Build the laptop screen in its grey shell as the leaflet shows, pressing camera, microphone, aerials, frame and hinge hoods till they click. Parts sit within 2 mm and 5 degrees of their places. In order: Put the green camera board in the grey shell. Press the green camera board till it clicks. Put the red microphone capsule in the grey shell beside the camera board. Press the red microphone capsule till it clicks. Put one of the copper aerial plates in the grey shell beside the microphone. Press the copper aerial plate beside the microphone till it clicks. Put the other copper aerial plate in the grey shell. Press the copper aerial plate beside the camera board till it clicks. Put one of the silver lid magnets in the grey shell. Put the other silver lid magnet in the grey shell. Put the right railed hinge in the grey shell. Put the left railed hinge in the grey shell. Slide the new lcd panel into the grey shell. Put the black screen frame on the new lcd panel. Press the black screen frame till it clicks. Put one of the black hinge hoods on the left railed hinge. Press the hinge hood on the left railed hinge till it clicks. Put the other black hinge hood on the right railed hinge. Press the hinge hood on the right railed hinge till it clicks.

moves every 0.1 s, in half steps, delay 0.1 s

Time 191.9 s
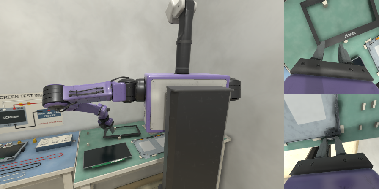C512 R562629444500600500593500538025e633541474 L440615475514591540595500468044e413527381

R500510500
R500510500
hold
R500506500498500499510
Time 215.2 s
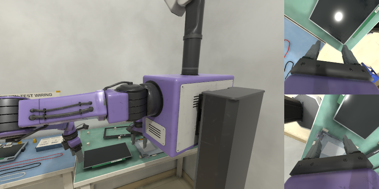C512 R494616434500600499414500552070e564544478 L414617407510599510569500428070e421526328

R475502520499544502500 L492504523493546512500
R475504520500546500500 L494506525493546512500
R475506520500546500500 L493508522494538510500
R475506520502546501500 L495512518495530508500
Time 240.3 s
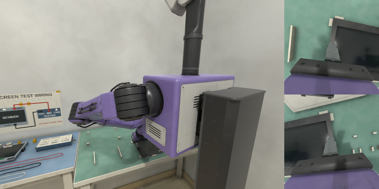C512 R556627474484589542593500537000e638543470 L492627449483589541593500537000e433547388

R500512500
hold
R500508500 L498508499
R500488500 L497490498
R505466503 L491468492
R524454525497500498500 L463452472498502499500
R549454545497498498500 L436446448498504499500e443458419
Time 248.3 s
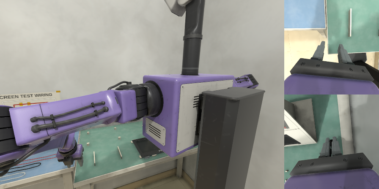C512 R632618533482589542592500540010e660515445 L418615392492590542598500518044e439524297

R482504416501526498500e513472456
R461506435509534501500e514498459
R441506451517540503500e514522466
R430506461520542506500
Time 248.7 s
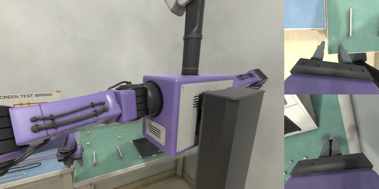C512 R630618518490589545597498526010e663513438 L418615392492591542598500518044e440524297

R426506467521544504500
R424508471521542504500
R424510473518542502500
R423512475513538501500
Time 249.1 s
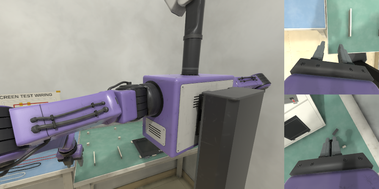C512 R617620512500583556600499501010e663520439 L418615391492590542598500518044e440524297

R423516475510538499500
R425520476506536499500
R435522480504532498500
R447522483503526499500
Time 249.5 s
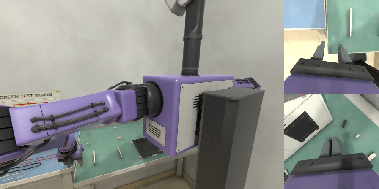C512 R604622508513579559598500479010e657527453 L418615392492591542598500518044e440524297

R467524489
R483526494500508500500
R497522498
R500518500
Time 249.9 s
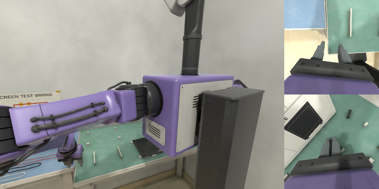C512 R599627506519579559595500469010e651530461 L418615392492591542598500518044e440524297

R500510500
R500506500500500500507
hold
R500498500
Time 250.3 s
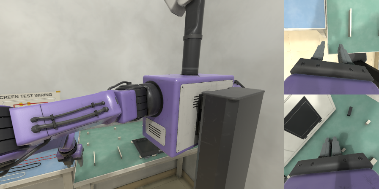C512 R599628506519579558595500469017e650530461 L418615392492591542598500518044e440524297

R500488500
R500476500
R500478500
hold
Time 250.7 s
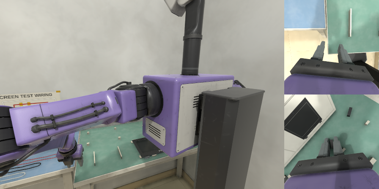C512 R599626506519579558595500469017e652529460 L418615392492591542598500518044e440524297

R500496500
hold
hold
R497488508500490500527
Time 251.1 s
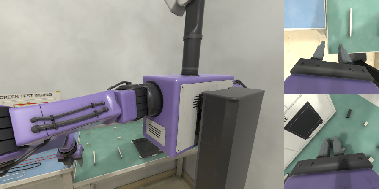C512 R599625506519579558595500469017e652529460 L418615392492591542598500518044e440524297

R493476515497480501500
R488472526497468501500
R484476533494460501500
R482484536494456501500
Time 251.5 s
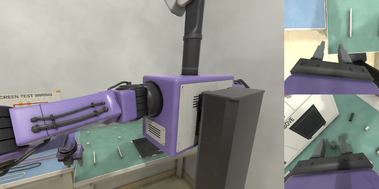C512 R597622509512580559598499481044e655527455 L418615392492590542598500518044e440524297

R482486536494454501500
R483490530494454501500
R487492525493452500500
R488496519493452500500
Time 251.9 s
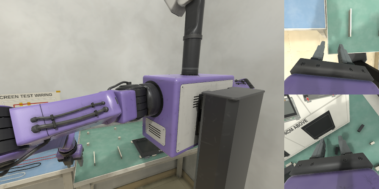C512 R594620515496582557600499508044e658526451 L418615392492591542598500518044e440524297

R492496516494452498500
R493498512496454500500
R493498507496454500500
R494500501494454498500
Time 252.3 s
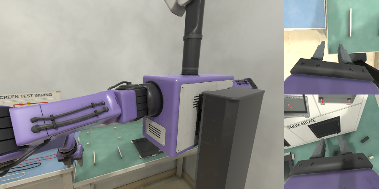C512 R593619517482584551594499535044e659525449 L418615392492590542598500518044e440524297

R497498498495452497500
R500500493495452497500e501484498 Le498500499
R503500488495452497500
R503502483495454497500
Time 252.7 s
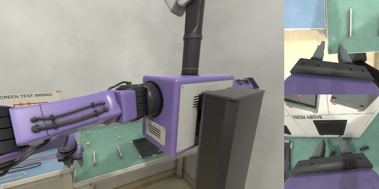C512 R592619517470586541581499559044e659523448 L418615392492591542598500518044e440524297

R506502480495454497500
R507504474496454495500
R509504470496452495500
R508506465498452496500
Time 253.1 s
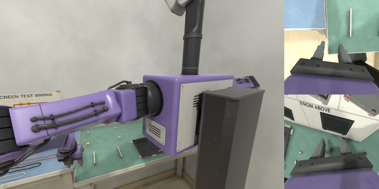C512 R594620513463588530562499579044e660521447 L418615392492590542598500518044e440524297

R509506463498452496500
R511508464498456496500
R511510467498462496500
R508510477498474496500
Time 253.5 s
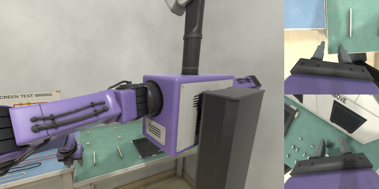C512 R595621507458589518539499592044e661521446 L418615392492590542598500518044e440524297

hold
R500504496
hold
hold
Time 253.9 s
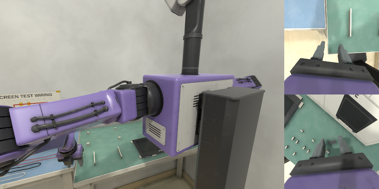C512 R596622505458590514531500595044e660521446 L418615392492591542598500518044e440524297

hold
R498510499500498500495
R497520498499496502500
R497530498
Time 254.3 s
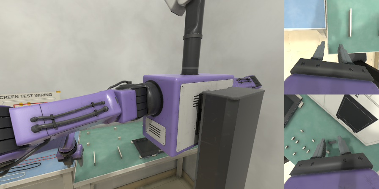C512 R596623505458590514530500595039e660521447 L418615392492590542598500518044e440524297

R498532499500496500500
R498528499
R501520498
hold
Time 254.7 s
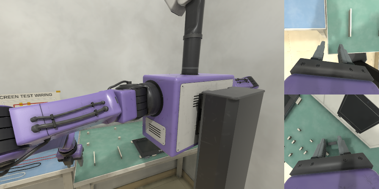C512 R595628505457590512528500596039e659523449 L418615392492591542598500518044e440524297

hold
hold
R500500500500500500488
hold
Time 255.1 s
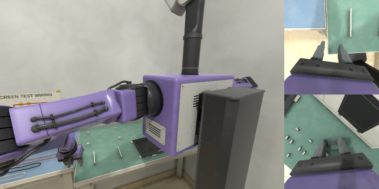C512 R595629504458590513528500596033e659523449 L418615392492590542598500518044e440524297

hold
R500494500
R500486500500500500495
R500472500
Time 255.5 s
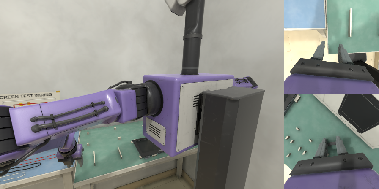C512 R595628504458590513528500596030e659523449 L418615392492591542598500518044e440524297

R500462500
R500466500
R500476500
hold
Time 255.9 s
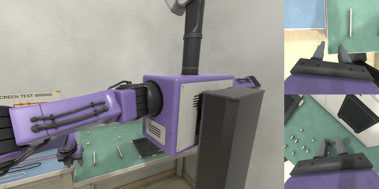C512 R595622504458590513528500596030e660521446 L418615392492590542598500518044e440524297

R499496502
hold
hold
hold
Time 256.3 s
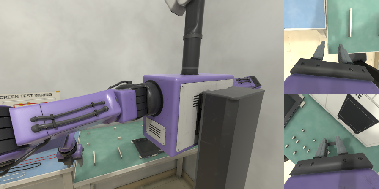C512 R595622505458590512528500596030e660521446 L418615392492591542598500518044e440524297

R491492485502506504500
R480484468506514509500e509482475
R463476443509524515500e516470460
R450470426513530517500e516470453
R440470419513530517500e517490447
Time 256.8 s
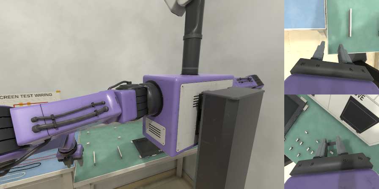C512 R592620499455587520537498593030e662518440 L418615392492591542598500518044e440524297

R437476420512528515500e522520436
R433480441510528514500
R428488478510530511500
R425492510508528505500
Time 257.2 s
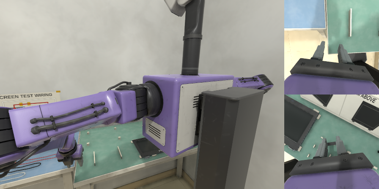C512 R581615486452581533552496585030e665524431 L418615391492590542598500518044e440524297

R421494523508524503500
R421496521504520500500
R422498515504516500500
R418498502504514500500
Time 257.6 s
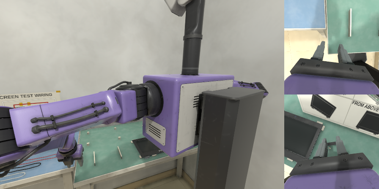C512 R568615489456579543564494577030e661532444 L418615392492591542598500518044e440524297

R409498483504514498500e394456672
R397498465502514497500e347442689 Le503502499
R386500452500514496500e313450680 Le494494501
R388500438499514497500
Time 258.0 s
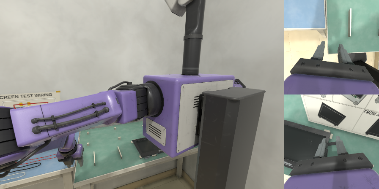C512 R553614487461578548570491571030e639524473 L419615392492591542598500518044e440525297

R400500418498514499500
R420500402498512499500
R434502392499512497500
R444502394499512497500
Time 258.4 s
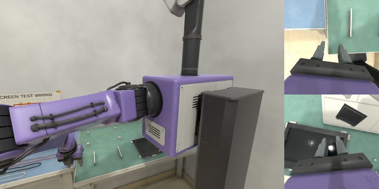C512 R536615473466579551575491565030e608525487 L418615392492591542598500518044e439524298

R462504403498512496500
R481504414498512496500
R496506420496512495500
R503506421496514495500
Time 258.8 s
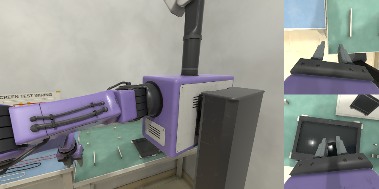C512 R530615457471580552579489560030e587531488 L418615392492591542598500518044e439524298

R510510417495516492500
R500512415494520491500
R465516416492522490500
R432518421492522490500
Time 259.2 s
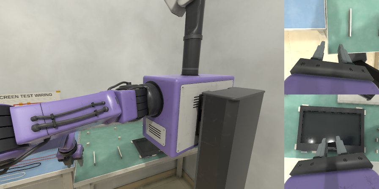C512 R530617443480583552585488552030e571538483 L418615392492591542598500518044e439524298

R416518428489520491500
R419516437491518492500
R432514447490516494500
R441514458492512495500
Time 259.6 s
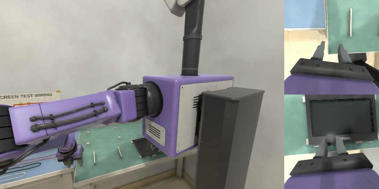C512 R517620431491586550590485542030e556546474 L418615392492591542598500518044e439524298

R453514466492510497500
R462516474494508498500
R476518482
R486520491
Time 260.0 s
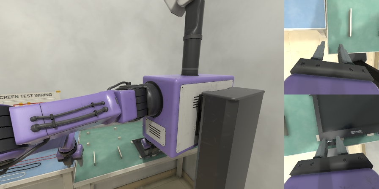C512 R509622425496588547592484537030e552550468 L418615392492591542598500518044e439524298

R495514497
R500510500
hold
hold
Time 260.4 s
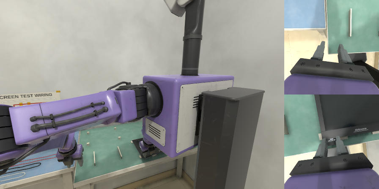C512 R508625424496588547592485537030e551551468 L418615392492591542598500518044e439524298

hold
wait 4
R497500505
R495500511
R494502513
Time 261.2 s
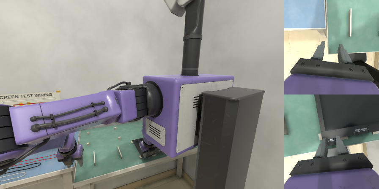C512 R508625425496588547592485537030e552551468 L418615392492590542598500518044e439524298

R495506511
R497510505
R499512502
R502510501
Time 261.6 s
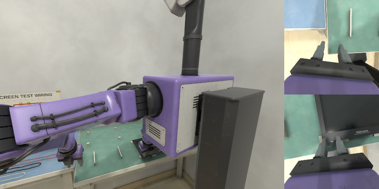C512 R507626426496588547592485537030e552552468 L418615392492591542598500518044e439524298

hold
R503504502498500503500
R503502499495500508500
R503504499493500515500
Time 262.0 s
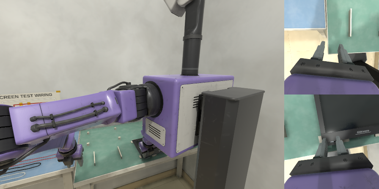C512 R507627427495589546592487537030e554553469 L418615392492590542598500518044e439524298

R502504501493500519500
R502504501493500519500
R502502501495500516500
R503500499496500510500
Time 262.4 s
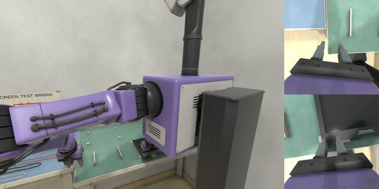C512 R508628427485590542593498537030e559555471 L418615392492590542598500518044e439524298

hold
R500500500
hold
hold
R500500500500500500510
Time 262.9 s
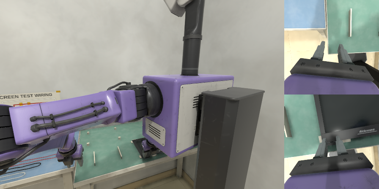C512 R508628427484590541593500537030e560555472 L418615392492590542598500518044e439524298

R500500500500500500503
R500498500
R502492501
R501488503
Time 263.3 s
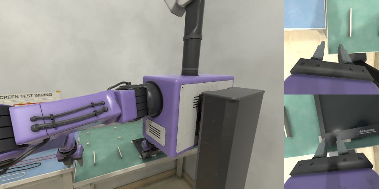C512 R507628427484590541593500537033e560555472 L418615392492591542598500518044e439524298

R500486504
R497490505
R498494503
hold
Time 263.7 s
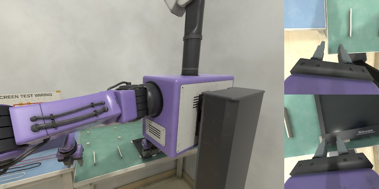C512 R507626427484590541593500537033e560553473 L418615392492590542598500518044e439524298

hold
R500500500500500500467
hold
hold
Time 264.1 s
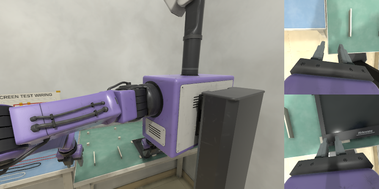C512 R507626427484590541593500537000e560553473 L418615392492590542598500518044e439524298

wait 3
R503504499
R503510499
R502514501
R500516500
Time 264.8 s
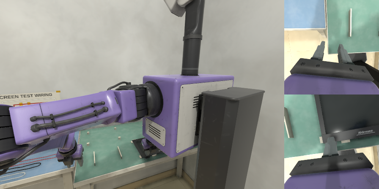C512 R507627427484590541593500537000e560554472 L418615392492590542598500518044e439524298

R500514500
R500518500
hold
hold
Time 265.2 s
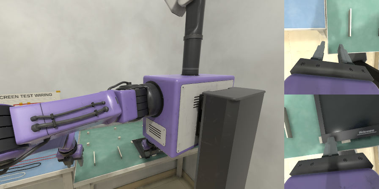C512 R507627427483589542593500537000e560554472 L418615391492590542598500518044e439524298

hold
R502492501
R509470508
R536454530498496499500
R565452555498492499500
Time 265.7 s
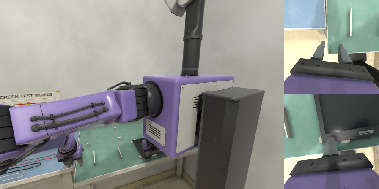C512 R508625428484590542593500537000e562552474 L418615392492591542598500518044e439524298

R591460577498490499500
R599468586498488499540
R589470592500488500540
R573474598500488500528
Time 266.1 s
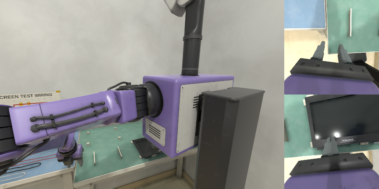C512 R522618440481590539590500543031e583543485 L418615392492590542598500518044e439524298

R555478611500490500500
R546484622498490499500
R544490613500490500500
R546496595500492500500
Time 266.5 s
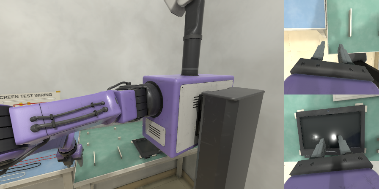C512 R532615459479590537587500549044e609535486 L418615391492590542598500518044e439524298

R548498580500494500500
R551498573501494498500
R559500568501494498500
R566500563500494500500
